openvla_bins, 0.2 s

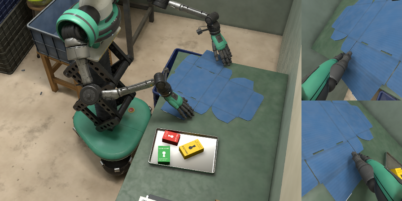R 107 43 1976, -19 60 78, 96 29 2, 31, tips 55 104 74, 27 145 95, 4 154 100, -18 145 97, -39 121 88. L 358 -261 2219, -11 49 86, -60 -72 34, 30, tips 55 -104 75, 27 -144 97, 4 -154 102, -18 -145 98, -39 -121 88. Base. Camera 2409, -3 -64 -77

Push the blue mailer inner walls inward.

117 123 133 128 127 127 80 128 128 128 128 128 128 129 128 129 128 128 128 128 128 128 115 123 132 128 128 128 81 128 128 128 128 128 128 128 128 128 128 128 128 128 128 128 128 128 128
